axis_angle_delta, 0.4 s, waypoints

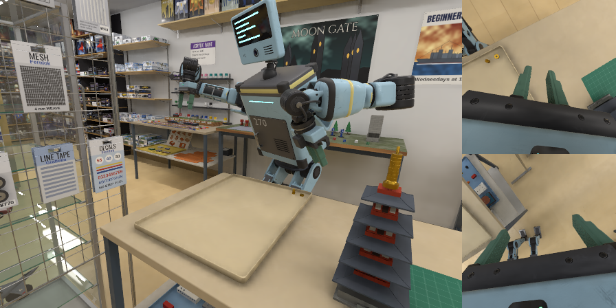R 438 -278 314, 17 0 -98, 0 -100 0, 110. L 328 458 189, -49 18 -85, 35 94 0, 27. Base. Camera 976 865 386, -58 -78 -25, -81 59 3

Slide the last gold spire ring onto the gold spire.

left position: -6.1 -7.6 -7.2; rotation: 0.01 0.21 0.98 27.9
base: 0.0 0.0 0.0
